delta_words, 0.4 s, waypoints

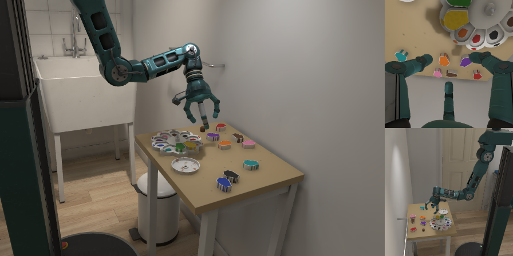R 77 423 1032, 31 95 10, -5 -9 100, 73, tips 0 -42 152, 44 25 152, -37 21 152. Base. Camera 1344, 3 41 91, 100 -7 0

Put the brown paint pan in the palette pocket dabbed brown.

R right 81 up 64 away 47 tipnear 6 ccw 23 tipright 5 close 4t500500500i494496500m499500500
